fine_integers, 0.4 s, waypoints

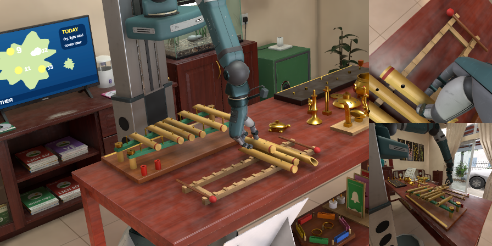R 585 -216 883, 16 58 -80, -21 -77 -60, 8, tips 15 30 124, 16 62 125, 7 44 63. Base. Camera 1426 -1499 1551, -61 70 -36, 77 63 -10
58509,-21564,88281,-24791,3281,-1154,831,1535,2962,12409,1591,6165,12548,665,4421,6312,0,0,0

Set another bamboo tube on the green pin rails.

52271,-27551,92480,-24774,3275,-1088,0,1730,4840,11821,1856,4379,11925,665,4462,6236,-4,0,-6
